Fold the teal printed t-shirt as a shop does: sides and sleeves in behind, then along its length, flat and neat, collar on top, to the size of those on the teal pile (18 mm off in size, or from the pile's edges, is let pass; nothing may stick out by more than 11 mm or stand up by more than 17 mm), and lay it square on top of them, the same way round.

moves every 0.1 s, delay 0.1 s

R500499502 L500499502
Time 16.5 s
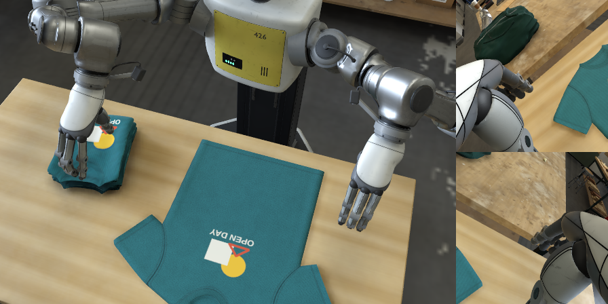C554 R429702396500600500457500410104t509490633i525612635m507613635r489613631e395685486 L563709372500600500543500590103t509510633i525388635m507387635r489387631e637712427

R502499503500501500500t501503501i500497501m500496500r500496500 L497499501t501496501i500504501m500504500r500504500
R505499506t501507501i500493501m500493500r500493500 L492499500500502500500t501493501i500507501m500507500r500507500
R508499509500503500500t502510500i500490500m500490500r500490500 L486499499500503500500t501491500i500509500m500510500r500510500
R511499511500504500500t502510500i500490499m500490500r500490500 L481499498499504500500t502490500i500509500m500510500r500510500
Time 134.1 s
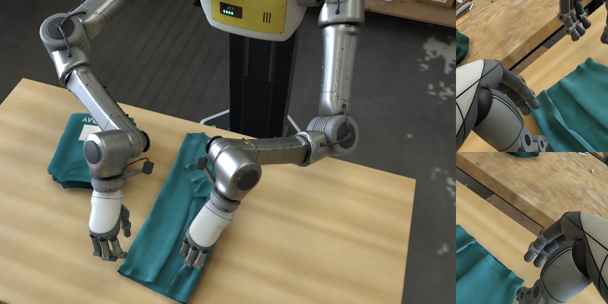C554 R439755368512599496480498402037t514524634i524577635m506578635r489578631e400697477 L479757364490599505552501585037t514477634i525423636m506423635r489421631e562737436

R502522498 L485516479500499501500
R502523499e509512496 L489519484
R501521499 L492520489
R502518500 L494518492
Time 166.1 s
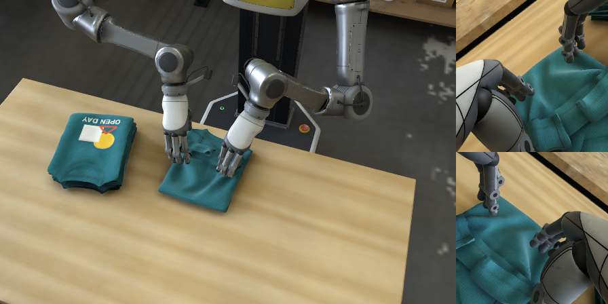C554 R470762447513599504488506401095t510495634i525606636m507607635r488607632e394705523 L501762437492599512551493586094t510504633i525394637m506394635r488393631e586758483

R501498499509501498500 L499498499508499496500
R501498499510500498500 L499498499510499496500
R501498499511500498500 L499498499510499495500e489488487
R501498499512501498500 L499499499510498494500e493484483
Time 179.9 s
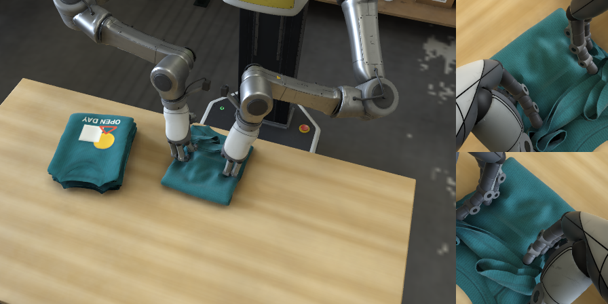C554 R474768456522589539487542410076t510496634i525572636m507604636r489607631e397700517 L503767444506589544543458580062t510504633i522457624m506395635r489392631e594736465

Li499503496
Li499502496
Li500502496
hold
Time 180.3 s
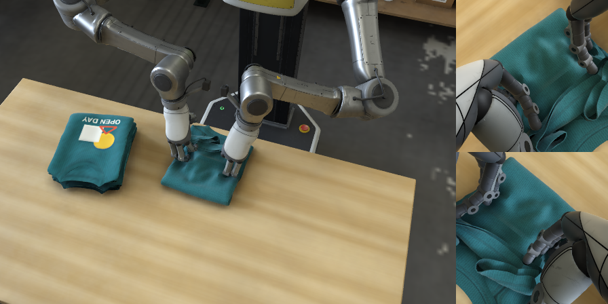C554 R474768456522589539487542410076t510496634i525572636m507604636r489607631e397700517 L503767444506589544543458580060t510504633i521460618m506395635r489392631e594736465

hold
hold
hold
Ri500509500
Ri499514501
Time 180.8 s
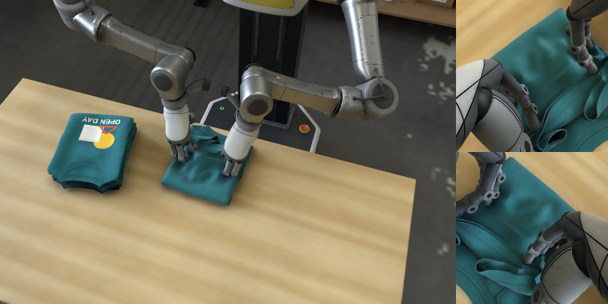C554 R474768456522589539487542410077t510496634i525573636m507604636r489607631e397700517 L503767444506589544543458580059t510504633i521461616m506395635r489392631e594736465

Ri499514501
Ri500514500
Ri501512499
hold
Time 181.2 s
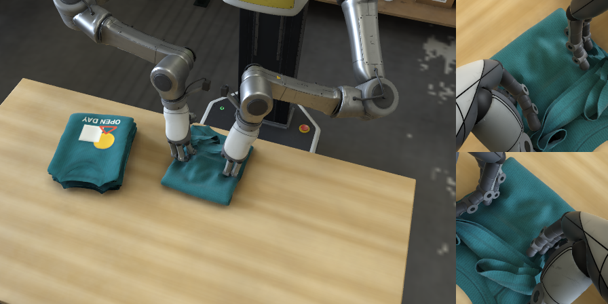C554 R474768456522589539487542410086t510496634i524592637m507605636r489607631e397700517 L503767444506589544543458580059t510504633i521461616m506395635r489392631e594736465

hold
hold
hold
Ri500490500
hold
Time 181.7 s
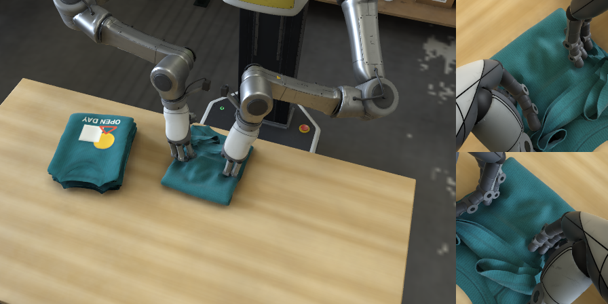C554 R474768456522589539487542410089t510496634i525597636m507605636r489607631e397700517 L503767444506589544543458580059t510504633i521461616m506395635r489392631e594736465

hold
hold
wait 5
R500500501499499501500
R500501501498499501500
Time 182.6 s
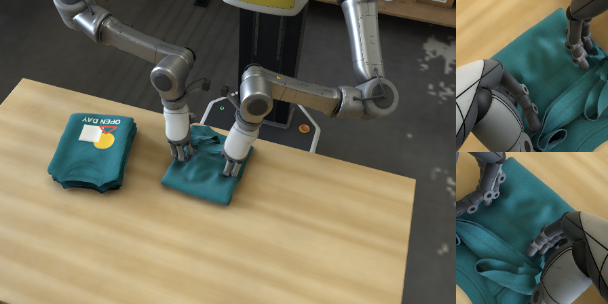C554 R473768456522589539487542410084t510495634i525587636m507605636r489607631e397700517 L503767444506589544543458580059t510504633i521461616m506395635r489392631e594736465

R501501501497500501500
R501501502497500502500
R501502502496500502500
R501503502494499502500
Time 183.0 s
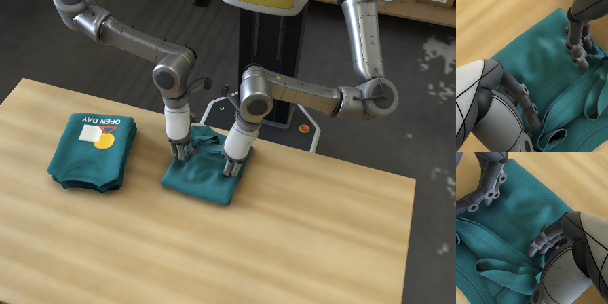C554 R473768456519592535487538408084t510495634i525587636m507605636r489607631e397701518 L503767444506589544543458580059t510504633i521461616m506395635r489392631e594736465

R501504503493499503500
R501504504493500503500
R501504503493500503500
R501504503492499504500
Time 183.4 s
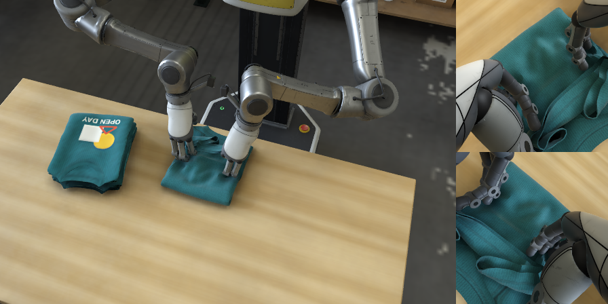C554 R474770457515596525486527405084t510495634i525587636m507605635r489607631e396704519 L503767444506589544543458580059t510504633i521461616m506395635r489392631e594736465

R501505503493499503500
R501504503494499502500
R501503502495500502500
R501503502496500502500
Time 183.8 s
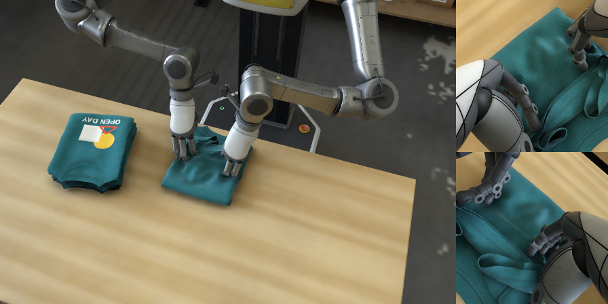C554 R474771457510598515486517402084t510495634i525587636m507605635r489607631e396707521 L503767444506589544543458580059t510504633i521461616m506395635r489392631e594736465

R501503502497499501500
R501502502498499501500
hold
hold
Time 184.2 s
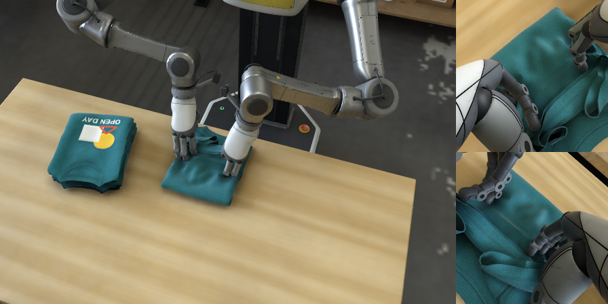C554 R474772457508599511487512402084t510495634i525587636m507605635r489607631e396709522 L503767444506589544543458580060t510504633i521461616m506395635r489392631e594736465

hold
Ri500487500
Ri501488500
Ri500488500
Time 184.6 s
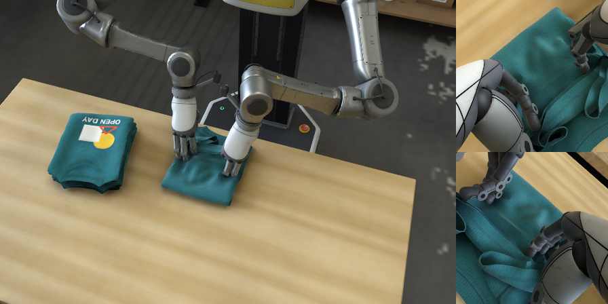C554 R474772457508599511487512402080t510495634i525578636m507605635r489607631e396709522 L503767444506589544543458580059t510504633i521461616m506395635r489392631e594736465

Ri500492499
hold
hold
hold
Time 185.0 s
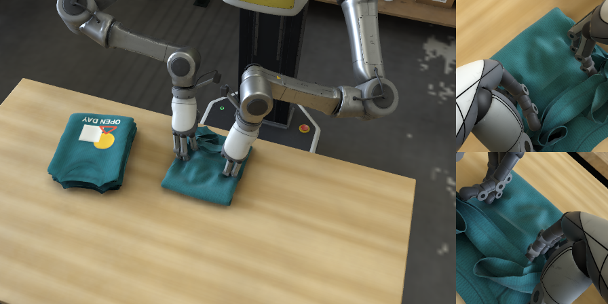C554 R474772457508599511487512402076t510496634i525570635m506605635r489607631e396709522 L503767444506589544543458580059t510504633i521461616m506395635r489392631e594736465

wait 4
R500500500501500499500
R500499500502501499500e500494497
R500499500504501499500 L500499500
R500498499505500498500
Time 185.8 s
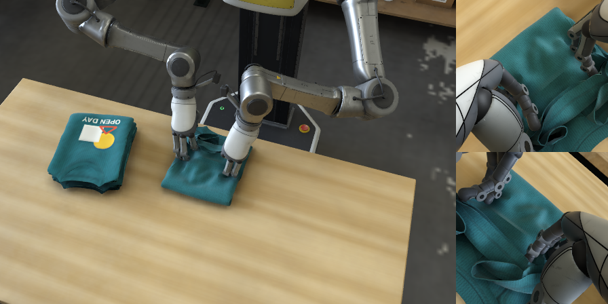C554 R474772457509599513486514402076t510496634i525570635m507605635r489607631e396707521 L503767444506589544543458580060t510504633i521461616m506395635r489392631e594736464

R500496499505500497500 L500498501
R500496499506501497500m500502500 L500498501
R500495499507501497500 L500497500
R500494498508501497500
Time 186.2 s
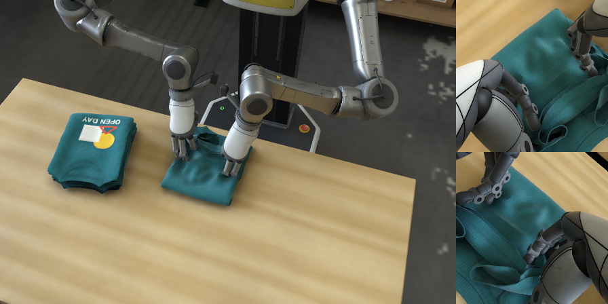C554 R474770457513597521486523404076t510496634i525570635m507606635r489607631e396704520 L503767444506589545543457580060t510504633i521461616m506394635r488392631e594735464

R500493498508500497500 L500497501
R500493498508500496500 L500497501
R500494499507501497500
R500494499506501497500 L501498501
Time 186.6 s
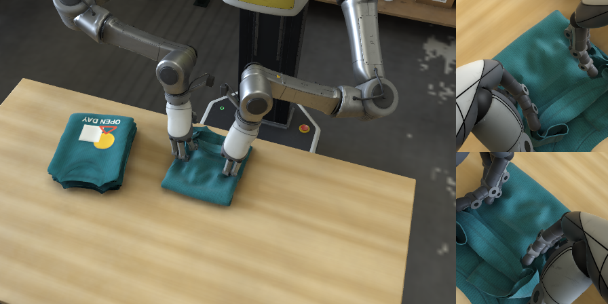C554 R474767456518593532486535407076t510496634i525570635m507607635r489607631e396700518 L503766444506589545543457580060t510504633i521461616m506393635r488392631e594735464

R500495499505500498500 L501498501
R500496499505500498500 L500498501
R501497500 L500498501
R501497500502501499500
